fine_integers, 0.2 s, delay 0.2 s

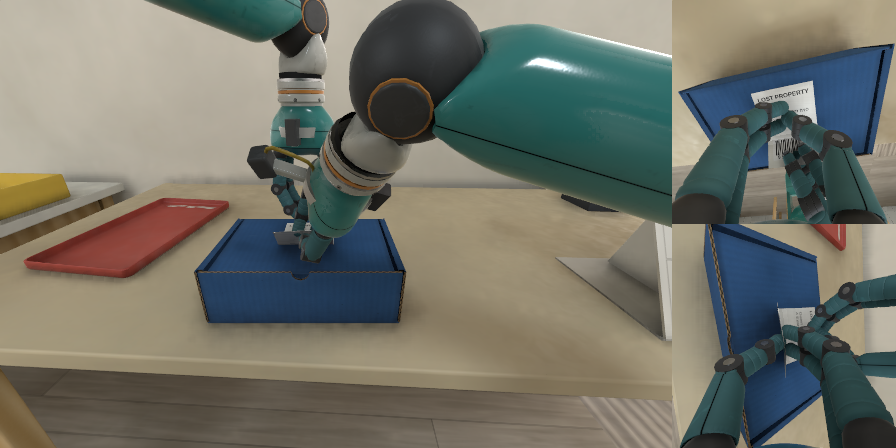R 516 66 907, 58 39 -72, 78 -2 62, 0, tips 0 -7 145, 12 5 146, -12 7 146. L 582 77 912, 0 0 -100, -19 -98 0, 0, tips 0 6 145, 12 -3 146, -12 -4 146. Base. Head 4 24. Camera 200 7 1063, 91 6 -41, 7 -100 0
51581,6603,90749,18221,20522,10776,0,0,-656,14476,1152,473,14627,-1152,676,14615,58175,7742,91172,31268,-2925,-13,0,0,559,14475,1151,-316,14633,-1151,-417,14588,0,0,0,706,4193

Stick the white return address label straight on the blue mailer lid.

51634,6741,90537,19236,21149,9889,0,0,526,13901,1152,-719,14036,-1152,-334,14173,58018,7836,89693,31266,-2918,5,0,0,398,14410,1151,-142,14542,-1152,-337,14621,0,-5,-1,701,4192
